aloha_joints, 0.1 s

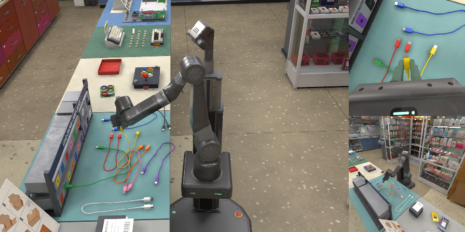R joints 77 16 101 -35 58 91, 0 -445 111, -44 -25 -86, -50 86 0, 15. Torso joints 315. Base. Camera 1596 -13 1228, -83 -8 -54, -8 100 -3
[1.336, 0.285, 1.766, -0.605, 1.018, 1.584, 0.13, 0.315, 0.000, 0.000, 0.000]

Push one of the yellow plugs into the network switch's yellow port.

[1.239, 0.303, 1.741, -0.601, 0.991, 1.520, 0.00, 0.315, 0.000, 0.000, 0.000]
